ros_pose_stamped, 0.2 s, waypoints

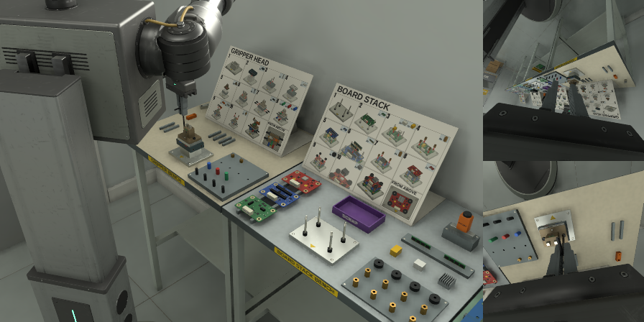R 519 -62 1025, 0 0 -100, 56 83 0, 4. L 399 308 1107, 0 -71 -71, 100 0 0, 22. Base. Camera -860 -622 1774, 81 21 -54, 24 -97 -1
right_pose: {position: {x: 0.5190, y: -0.0618, z: 1.0245}, orientation: {x: -0.291, y: -0.957, z: -0.002, w: 0.001}}
right_gripper: {position: 0.0044}
left_pose: {position: {x: 0.3986, y: 0.3084, z: 1.1071}, orientation: {x: 0.652, y: 0.654, z: -0.272, w: 0.269}}
left_gripper: {position: 0.0216}
base: {forward: 0.0000, left: 0.0000, turn_left: 0.000}

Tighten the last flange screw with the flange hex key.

right_pose: {position: {x: 0.5194, y: -0.0616, z: 1.0196}, orientation: {x: -0.291, y: -0.957, z: -0.002, w: 0.000}}
right_gripper: {position: 0.0000}
left_pose: {position: {x: 0.3987, y: 0.3084, z: 1.1071}, orientation: {x: 0.652, y: 0.654, z: -0.272, w: 0.269}}
